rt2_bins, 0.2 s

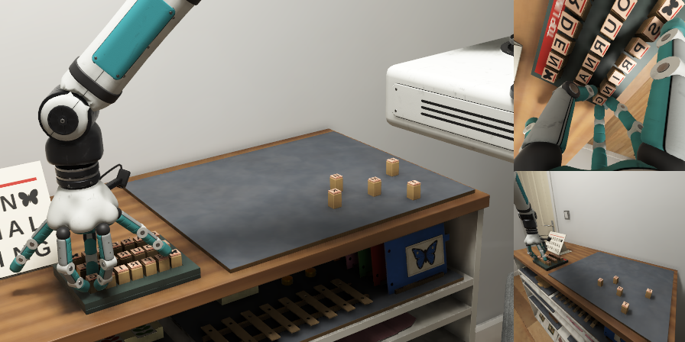R 452 521 891, 0 0 -100, -89 46 0, 21, tips 0 -19 147, 110 -35 132, 11 14 148, -11 16 147, -110 -36 132. Base. Camera -530 916 1444, 76 -54 -36, -59 -80 -4

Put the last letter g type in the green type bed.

0 128 128 132 128 128 128 202 128 124 128 130 127 126 131 132 127 125 132 128 127 127 127 128 128 128
